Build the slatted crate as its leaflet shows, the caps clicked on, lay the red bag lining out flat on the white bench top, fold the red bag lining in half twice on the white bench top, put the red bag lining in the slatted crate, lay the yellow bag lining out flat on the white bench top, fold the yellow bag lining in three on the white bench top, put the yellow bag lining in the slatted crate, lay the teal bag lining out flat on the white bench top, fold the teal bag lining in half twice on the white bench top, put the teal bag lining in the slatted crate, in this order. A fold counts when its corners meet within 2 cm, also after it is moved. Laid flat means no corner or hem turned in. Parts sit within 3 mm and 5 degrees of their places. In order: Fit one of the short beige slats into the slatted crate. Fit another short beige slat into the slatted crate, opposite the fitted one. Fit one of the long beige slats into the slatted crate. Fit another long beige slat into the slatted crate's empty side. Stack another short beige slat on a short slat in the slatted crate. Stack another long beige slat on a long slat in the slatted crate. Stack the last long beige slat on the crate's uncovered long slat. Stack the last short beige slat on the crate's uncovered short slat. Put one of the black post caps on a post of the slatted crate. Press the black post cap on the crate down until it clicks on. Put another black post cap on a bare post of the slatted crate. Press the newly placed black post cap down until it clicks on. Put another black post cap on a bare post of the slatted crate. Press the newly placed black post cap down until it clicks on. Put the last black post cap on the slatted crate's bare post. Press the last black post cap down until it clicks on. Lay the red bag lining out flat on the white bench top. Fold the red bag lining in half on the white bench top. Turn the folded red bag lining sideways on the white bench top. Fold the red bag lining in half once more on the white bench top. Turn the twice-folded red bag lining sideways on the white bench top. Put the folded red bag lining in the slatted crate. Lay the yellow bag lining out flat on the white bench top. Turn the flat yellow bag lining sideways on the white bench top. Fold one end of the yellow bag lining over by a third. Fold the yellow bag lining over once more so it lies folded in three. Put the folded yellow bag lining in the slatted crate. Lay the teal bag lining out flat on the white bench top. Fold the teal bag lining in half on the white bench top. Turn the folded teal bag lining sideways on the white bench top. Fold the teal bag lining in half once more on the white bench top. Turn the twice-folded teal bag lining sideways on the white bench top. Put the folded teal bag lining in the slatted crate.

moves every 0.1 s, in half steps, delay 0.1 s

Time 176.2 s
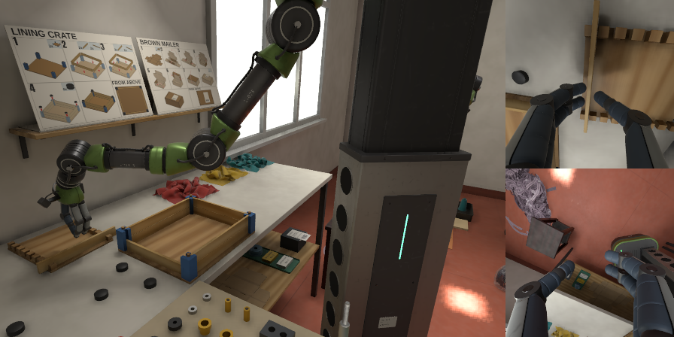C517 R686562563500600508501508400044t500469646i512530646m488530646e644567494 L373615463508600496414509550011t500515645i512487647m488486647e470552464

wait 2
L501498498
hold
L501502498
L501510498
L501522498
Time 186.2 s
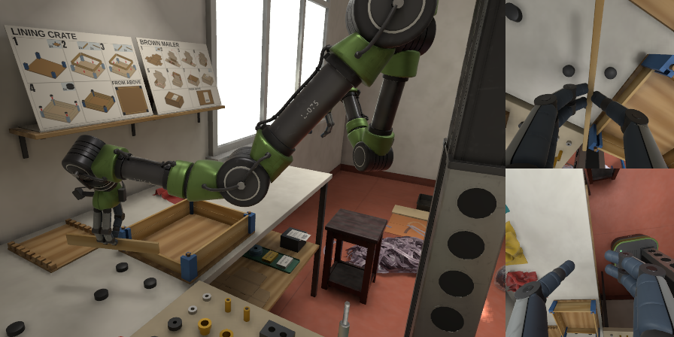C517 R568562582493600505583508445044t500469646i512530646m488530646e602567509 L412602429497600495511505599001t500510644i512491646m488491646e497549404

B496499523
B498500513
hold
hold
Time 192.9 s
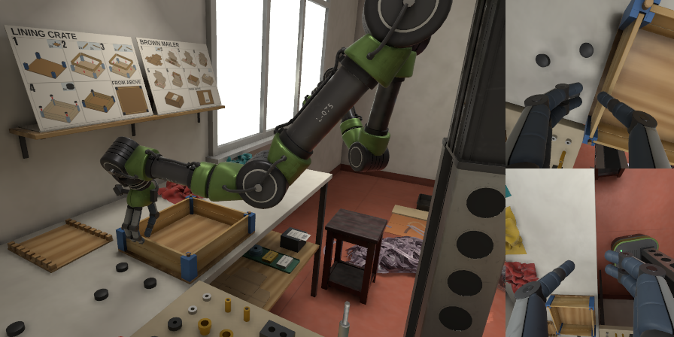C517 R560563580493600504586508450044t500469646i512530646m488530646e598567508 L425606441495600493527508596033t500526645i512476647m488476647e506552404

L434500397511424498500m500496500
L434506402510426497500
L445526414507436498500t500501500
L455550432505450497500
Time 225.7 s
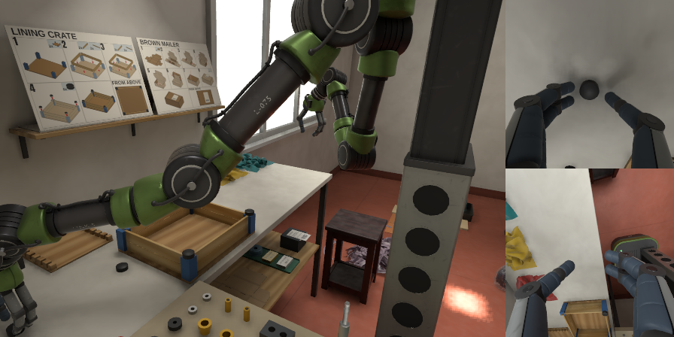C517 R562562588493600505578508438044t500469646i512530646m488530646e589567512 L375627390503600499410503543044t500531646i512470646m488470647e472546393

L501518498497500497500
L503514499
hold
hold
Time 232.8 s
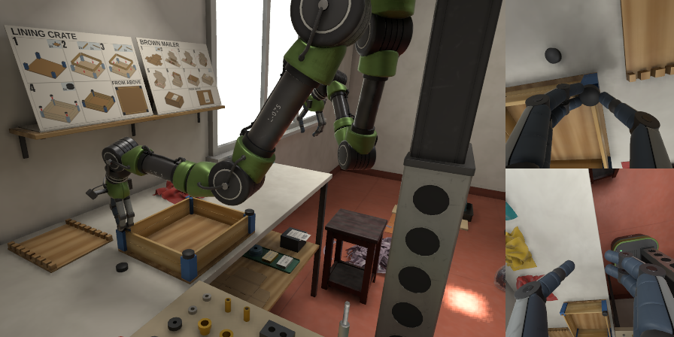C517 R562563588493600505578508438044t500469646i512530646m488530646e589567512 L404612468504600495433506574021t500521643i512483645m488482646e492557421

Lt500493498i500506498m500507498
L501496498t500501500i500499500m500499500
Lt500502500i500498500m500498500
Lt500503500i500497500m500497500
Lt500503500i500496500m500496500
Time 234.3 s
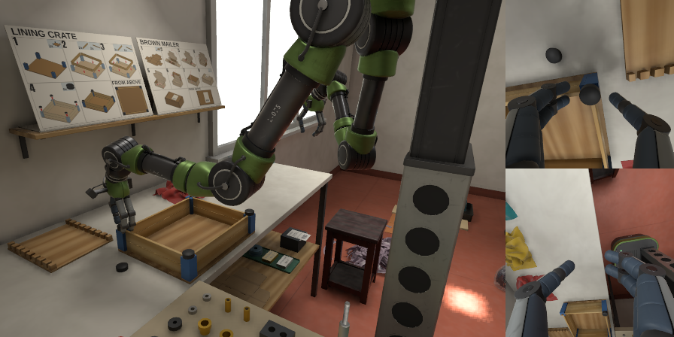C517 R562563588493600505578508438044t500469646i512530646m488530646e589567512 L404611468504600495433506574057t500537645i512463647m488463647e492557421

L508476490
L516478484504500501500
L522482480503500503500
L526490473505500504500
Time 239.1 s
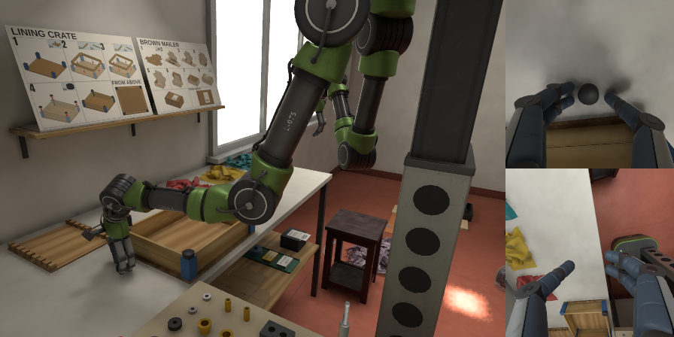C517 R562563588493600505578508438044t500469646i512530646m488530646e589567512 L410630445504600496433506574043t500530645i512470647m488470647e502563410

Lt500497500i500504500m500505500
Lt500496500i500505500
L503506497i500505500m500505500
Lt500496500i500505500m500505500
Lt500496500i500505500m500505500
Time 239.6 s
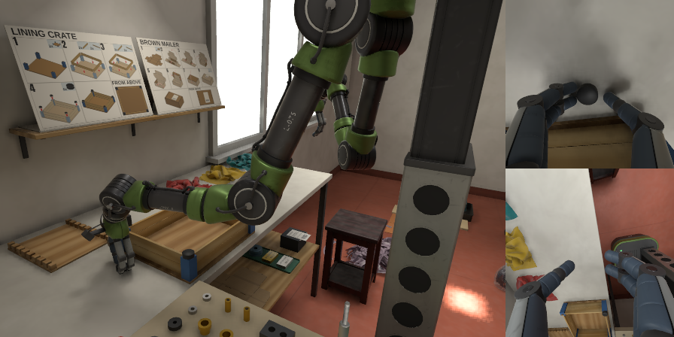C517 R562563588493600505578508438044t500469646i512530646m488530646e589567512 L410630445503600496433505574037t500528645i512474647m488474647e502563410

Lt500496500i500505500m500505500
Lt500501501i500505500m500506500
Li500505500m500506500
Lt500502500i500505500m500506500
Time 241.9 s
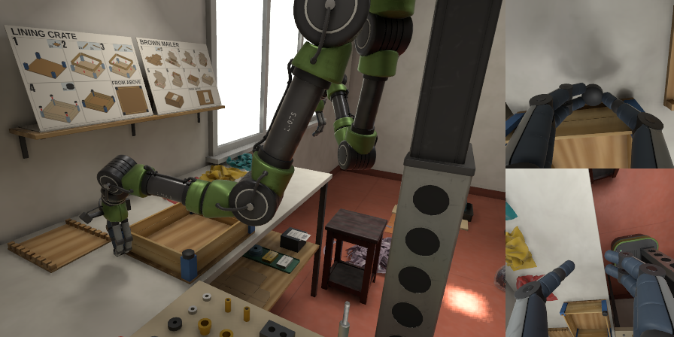C517 R562562588493600505578508438044t500469646i512530646m488530646e589567512 L411613446504600496434506575021t500525644i512487646m488487646e503563411

L538452593500512500500
L546474615500514500500
L551490629501518498500
L556494635501518498500
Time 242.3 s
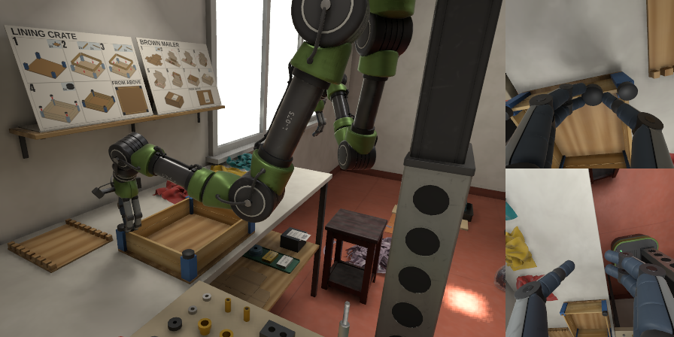C517 R562562588493600505578508438044t500469646i512530646m488530646e589567512 L416606459503600495438506578021t500525644i512487646m488487646e503563414

L557498638501518498500
L557498638500518500500
L555498637502518501500
L555498637502518501500
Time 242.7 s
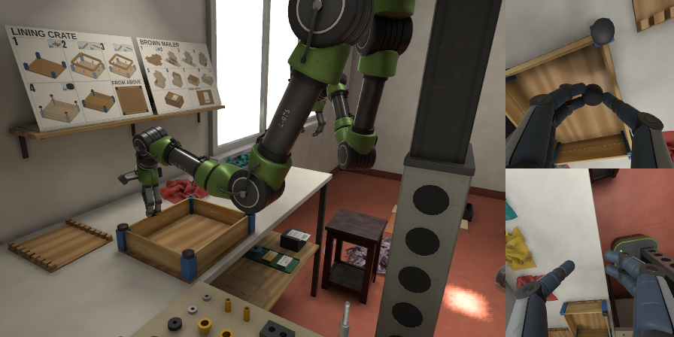C517 R562563588493600505578508438044t500469646i512530646m488530646e589567512 L425605485503600494447507585021t500525644i512487646m488487646e502561424

L555498637502518501500
L557498638502518501500
L555498637502518501500
L554500634502518501500
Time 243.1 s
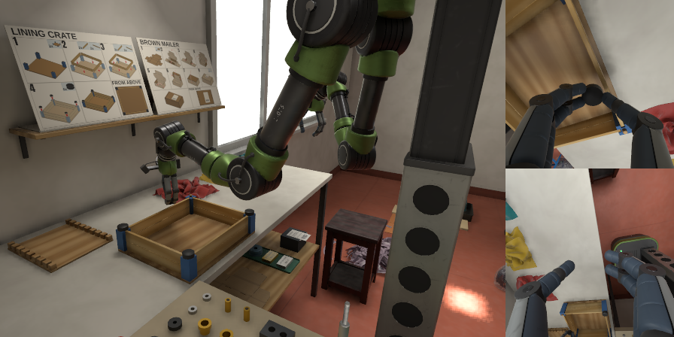C517 R562563588493600505578508438044t500469646i512530646m488530646e589567512 L434605507503600494456506590021t500525644i512487646m488487646e501557435

L549502622500516500500
L544504606501514498500
L533506577503510499500
L521506549
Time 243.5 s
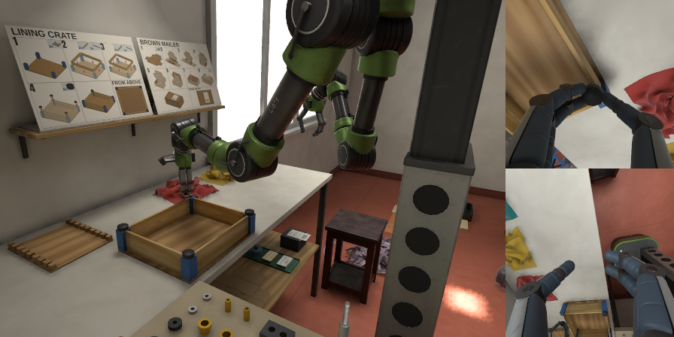C517 R562563588493600505578508438044t500469646i512530646m488530646e589567512 L442606527502600493465507593021t500525644i512487646m488487646e499550446

L511504523502504501500
L506502508
hold
hold
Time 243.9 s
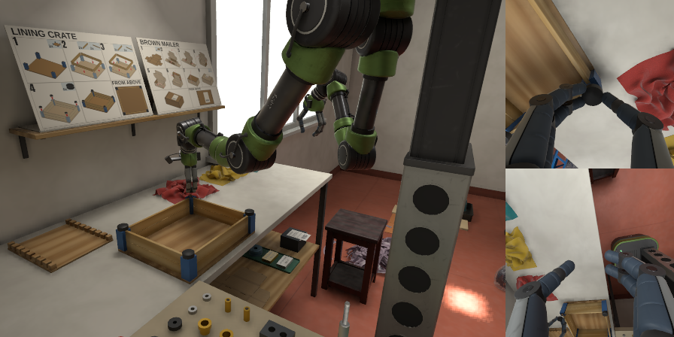C517 R562563588493600505578508438044t500469646i512530646m488530646e589567512 L444607532502600494467506594021t500525644i512487646m488487646e499549448

hold
L501502496
L503506492
L503512491
L501516490
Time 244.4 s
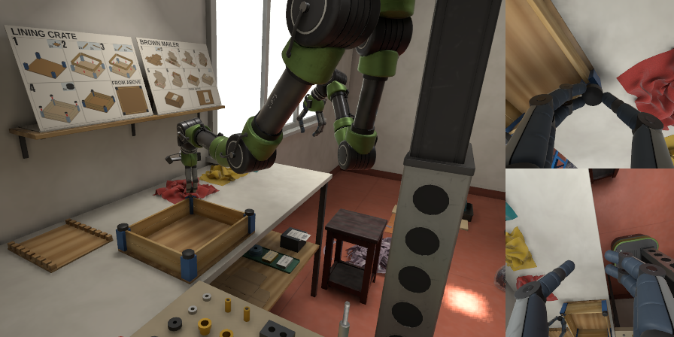C517 R562563588493600505578508438044t500469646i512530646m488530646e589567512 L444607532502600494467506594021t500525644i512487646m488487646e499549448

L501518492
L502520494
L501518496
L501514498
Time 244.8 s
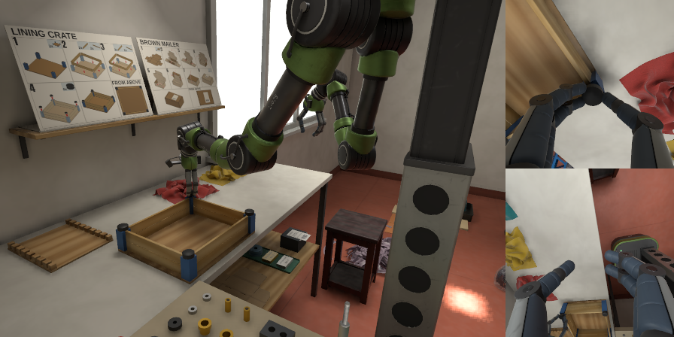C517 R562563588493600505578508438044t500469646i512530646m488530646e589567512 L444611531502600494467506594021t500525644i512487646m488487646e500550447

hold
hold
hold
hold
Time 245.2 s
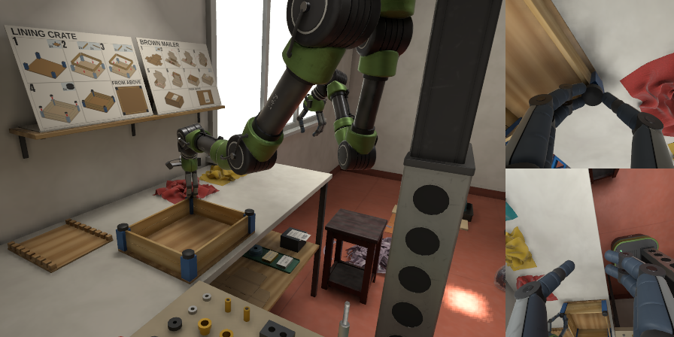C517 R562563588493600505578509438044t500469646i512530646m488530646e589567512 L444612531502600494467506594021t500525644i512486646m488487646e499550448

L501500496
hold
L501498496
L501496496t500479493i500516493m500518492
Lt500493498i500506498m500506498
Lt500501500i500499500m500499500
Lt500502500i500498500m500498500
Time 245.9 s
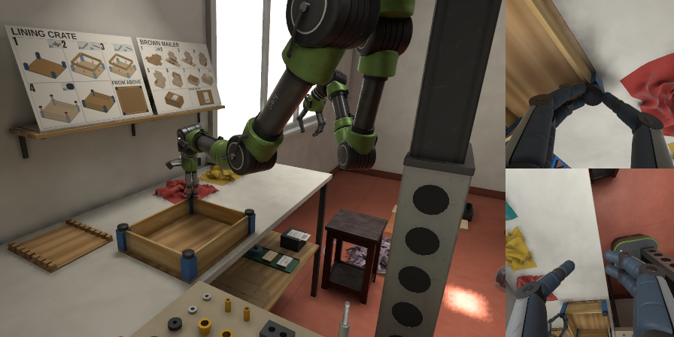C517 R562563588493600505578508438044t500469646i512530646m488530646e589567512 L444612531502600494467506594022t500526644i512486646m488486646e500550447

Lt500503500i500497500m500497500
Lt500503500i500496500m500496500
L501498498t500514501i500480500m500479500
Lt500514501i500480500
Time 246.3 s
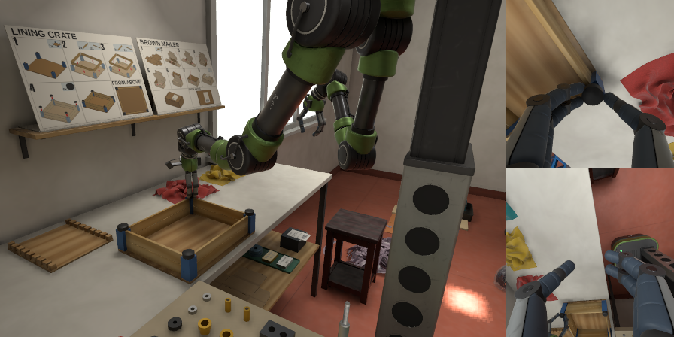C517 R562563588493600505578508438044t500469646i512530646m488530646e589567512 L444612531502600494467506594029t500529644i512483646m488483647e500550447

Lt500510501i500484500
Lt500501501
Lt500497500
L501492498t500497500
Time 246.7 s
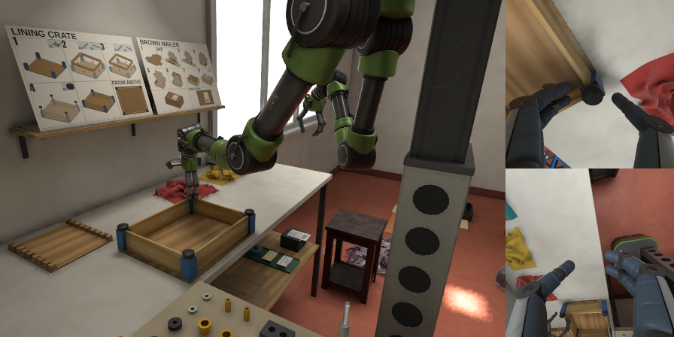C517 R562563588493600505578508438044t500469646i512530646m488530646e589567512 L444612531502600494467506594059t500541645i512464646m488464647e500550447

L501486496
L503478492
L505476487502500501500
L506478481504500501500
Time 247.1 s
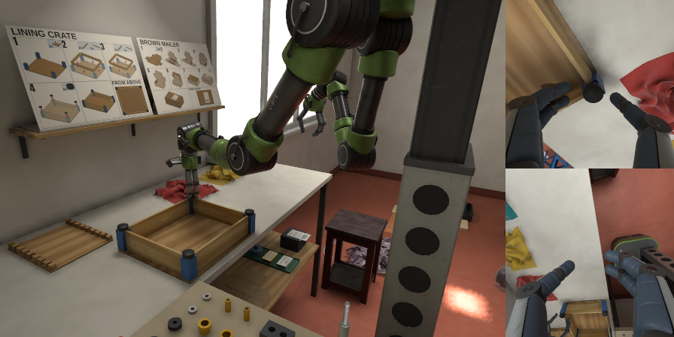C517 R562563588493600505578508438044t500469646i512530646m488530646e589567512 L445609531502600494467506594058t500539645i512464646m488463647e500550447

L509482473506500502500
L511488468506500502500
L512496464506500502500
L512502466506500502500
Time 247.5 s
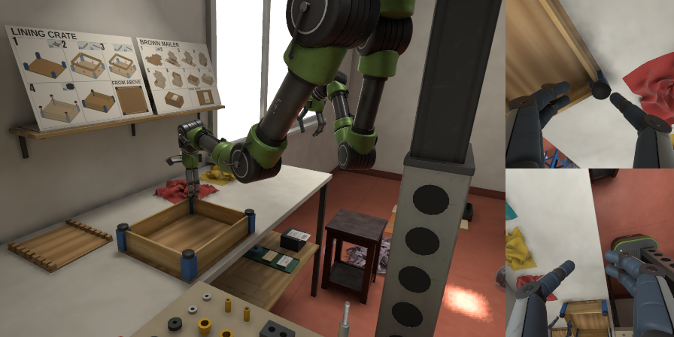C517 R562563588493600505578508438044t500469646i512530646m488530646e589567512 L446607526501600497467503594058t500538645i512464646m488463647e503555441

L510508470506500502500
L508514477
L506518483
L503520491
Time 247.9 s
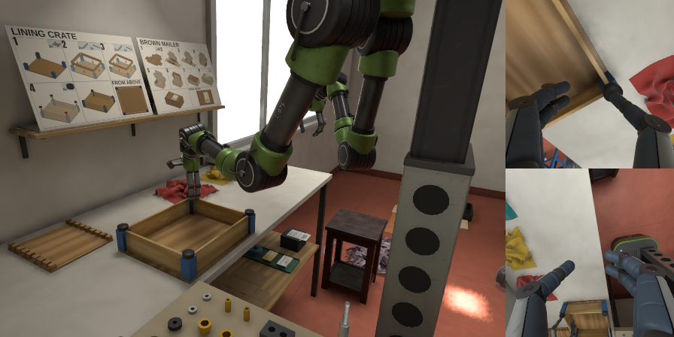C517 R562563588493600505578508438044t500469646i512530646m488530646e589567512 L447608523500600500467500594058t500539645i512464646m488463647e505557438

L503522492
L502524494
L502526494
Lt500500501
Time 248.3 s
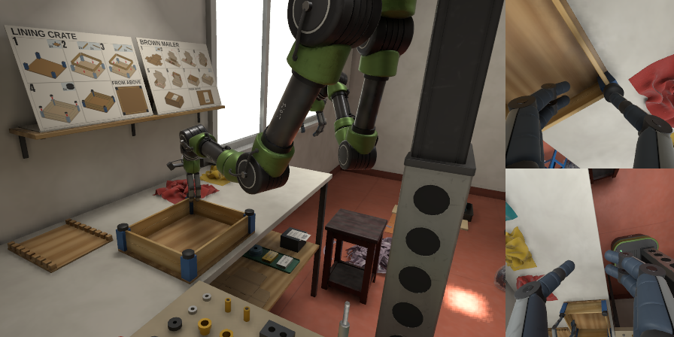C517 R562562588493600505578509438044t500469646i512530646m488530646e589567512 L447609523499600502467498594057t500538644i512464646m488463647e506558436

L503524492t500500502
hold
hold
L503524491t500501502
L503528491
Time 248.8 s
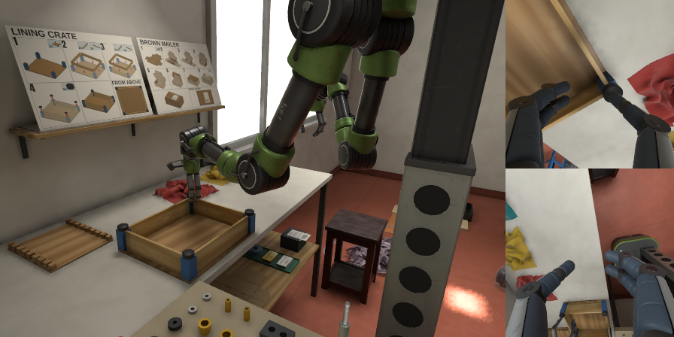C517 R562563588493600505578509438044t500469646i512530646m488530646e589567512 L447609523499600503467496594056t500537645i512464646m488463647e506558436

L503530491t500502502
L503532491
L503534491
L503536491t500503502
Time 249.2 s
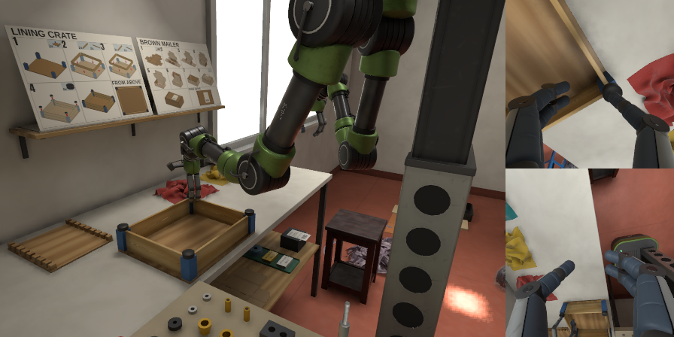C517 R563562588493600505578509438044t500469646i512530646m488530646e589567512 L447609523498600504467495594056t500536645i512464646m488463647e506558436

hold
L503536491t500504502
hold
Lt500505502
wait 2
L503530492t500506502
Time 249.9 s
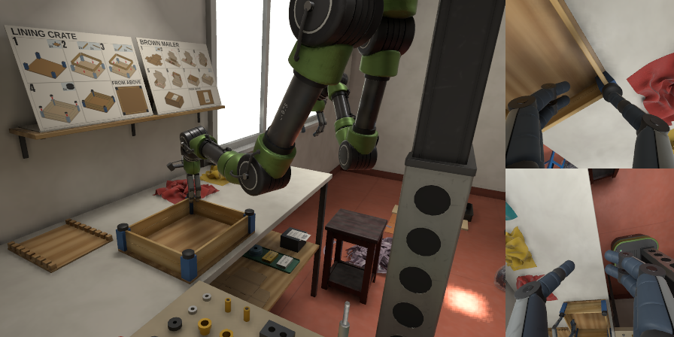C517 R563562588493600505578509438044t500469646i512530646m488530646e589567512 L447609523498600505467494594056t500537645i512464646m488463647e506558436

R496500501 L503524492487500494500
R492502499 L499512491485500493500
R485504495500498500500 L494498487483504494500
R468510487501494498500 L482486477481512494500t500505501
R450516479501490496500 L467476461482522496500
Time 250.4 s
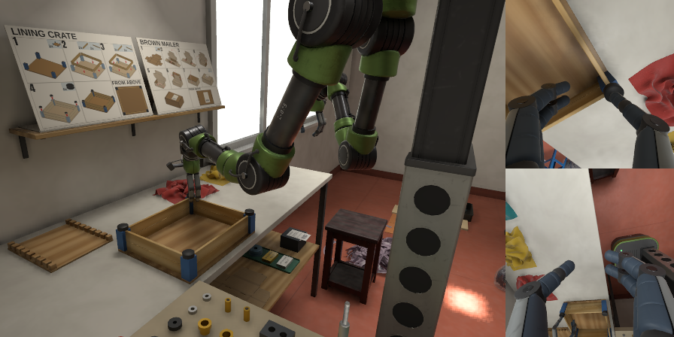C517 R562563588493600505578509438044t500469646i512530646m488530646e589567511 L447609523500600502468498595058t500539646i512464646m488463647e506558436

R425522466501486496500 L447470440484534497500t500501500
R403530455499482496500t500504500i500496500m500496500 L432470422488548498500t500499499i500504500m500504500
R388536445499478496500t500505500i500490500m500490500 L419478403488558498500t500490499i500512500m500512500
R378540444500476494500t500505500i500495500m500495500 L411486396489564496500t500490499m500512500
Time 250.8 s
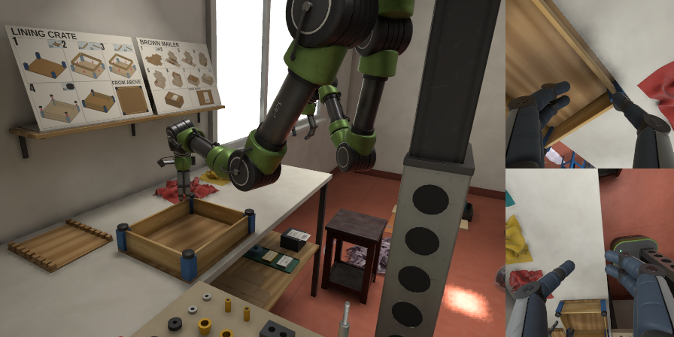C517 R551566584495600505583507444043t500470646i512529646m488529646e587568508 L440605515501600493484507598061t500542647i512464646m488464647e500556437

R372544442500476494500t500505500i500495500m500495500 L410490398489564496500t500488499i500512500m500512500
R369544443500476494500t500505500i500497500m500497500 L416494404491560497500t500487499i500505500m500505500
R369544443500476494500t500504499 L430494421493550496500t500488500i500505500m500505500
R370544441499474496500t500512496i500490497m500490497 L447496438495538496500t500497499m500503499
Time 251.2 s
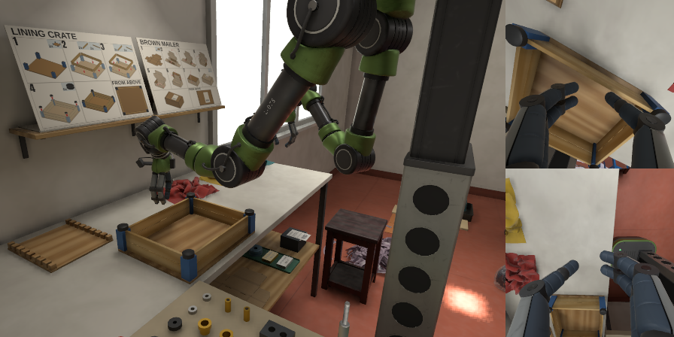C517 R530573575499600504590503456030t500476646i512522646m488522646e585568505 L425603498499599487519513597036t500529646i512477646m488476647e491552435

R370544441499474496500t500505499i500497499m500497499 L467496459494526498500t500489496i500512497m500512497
R372544442497474495500t500511497i500492498m500492498 L483498475t500496499i500503499m500503499
R371542444497476495500t500495502i500504502m500504502 Lt500487497i500508498m500508498
R371544444497476495500 L497498495500502500500t500502501i500498501m500498501
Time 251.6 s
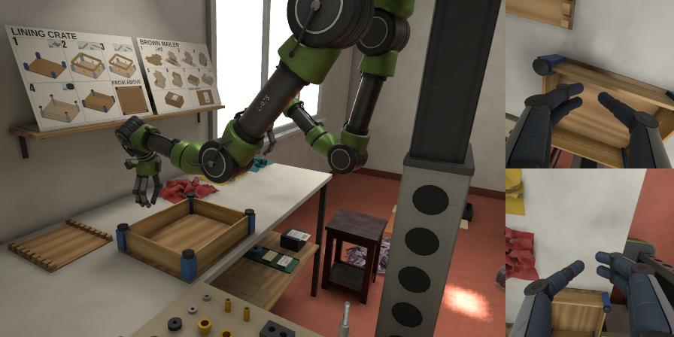C517 R509581566502600504595499469015t500484643i512516645m488516645e579567506 L418603490498599484536515592017t500519643i512484645m488484645e485549434

R369544443497476495500 Lt500504502i500496502m500496502
R369544443497474495500 Lm500495502
R369542443497474497500
R369542443497474497500
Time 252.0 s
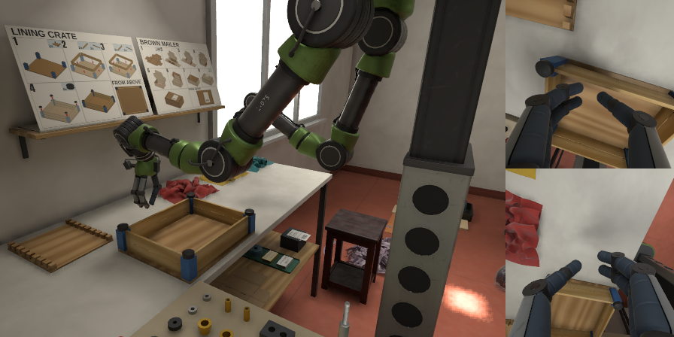C517 R487588557506600503598495483024t500479645i512520647m488520647e569565509 L418603489498599484537516591022t500520645i512481646m488481646e485549434

R369542443497476497500
R371542444497476495500
R373542444497476495500
R376540447497476497500
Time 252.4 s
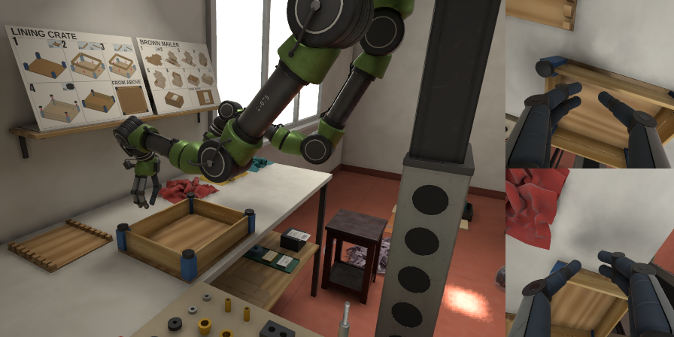C517 R463596547510600502600490499024t500479645i512520647m488520647e551558512 L418603489498599484537516591024t500521645i512480647m488480647e485549434

R389536454497478497500
R408530460496482499500
R432520471498488499500
R456514481498492499500
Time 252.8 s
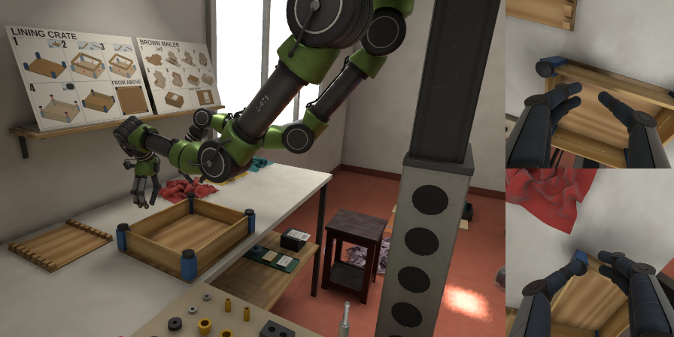C517 R446602540512599502599488510024t500479645i512520647m488520647e539551513 L417603489498599484537516591024t500521645i512480647m488480647e485549434

R477506488
hold
hold
hold
